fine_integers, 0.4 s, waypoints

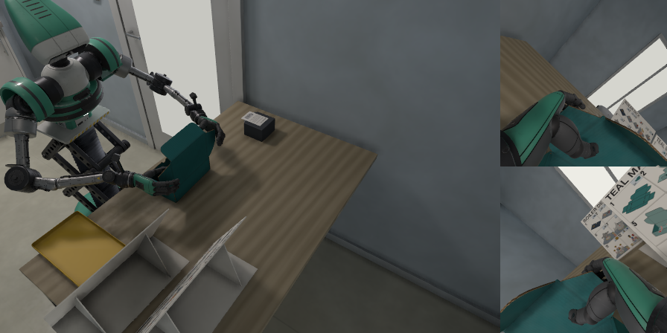R 662 -161 989, 53 84 -11, 84 -54 0, 70, tips 15 4 124, 21 89 125, 4 90 125, -12 90 122, -27 89 109. L 686 73 1002, 34 -93 -11, -94 -34 1, 70, tips 15 -4 124, 21 -89 126, 4 -89 126, -12 -90 122, -27 -91 108. Base. Camera 1356 -885 1931, -32 65 -69, 90 43 -1
66247,-16059,98870,-17108,-9429,-15391,7036,1508,409,12446,2081,8930,12541,419,8959,12514,-1200,9009,12163,-2678,8936,10907,68611,7334,100246,15597,-10862,13842,7016,1493,-412,12445,2082,-8935,12558,398,-8920,12552,-1221,-9021,12154,-2731,-9146,10842,0,0,0

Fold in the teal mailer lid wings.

67126,-15386,98833,-17789,-8758,-15694,7032,1504,427,12448,2085,8913,12542,415,9016,12512,-1203,8992,12163,-2730,9158,10839,69241,6366,100271,16220,-10277,14116,6981,1504,-380,12469,2084,-8901,12567,396,-8903,12550,-1228,-9057,12156,-2723,-9159,10857,0,-4,-3
